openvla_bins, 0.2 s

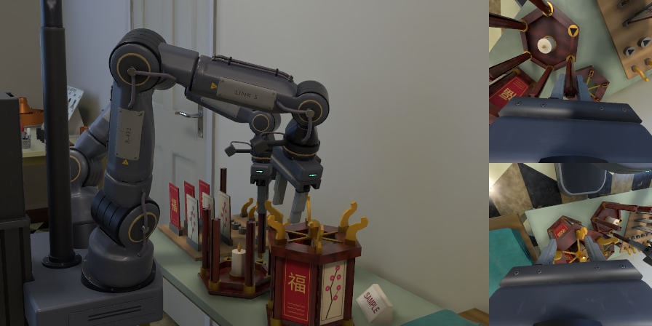R 83 88 1207, -16 87 47, -44 -48 76, 56. L 46 113 1581, -2 98 22, 21 -21 95, 21. Base. Camera 642, 2 -98 -22

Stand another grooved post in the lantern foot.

128 128 128 128 128 128 130 127 133 129 128 128 128 1 128 128 128
